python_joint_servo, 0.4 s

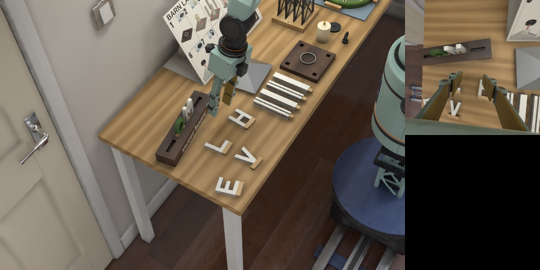R joints -39 37 127 33 6 11, 543 433 878, 12 17 -98, -8 -98 -18, 66. Torso joints 126. Base. Camera -193 1442 2334, 39 -47 -79, -83 -56 -7
arm.servo_j([-0.673, 0.644, 2.209, 0.571, 0.102, 0.199])
arm.gripper.move(0.066)
torso.move(0.126)
base.move(0.000, 0.000, 0.000)

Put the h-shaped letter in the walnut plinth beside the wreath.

arm.servo_j([-0.528, 0.752, 1.994, 0.482, 0.676, 0.230])
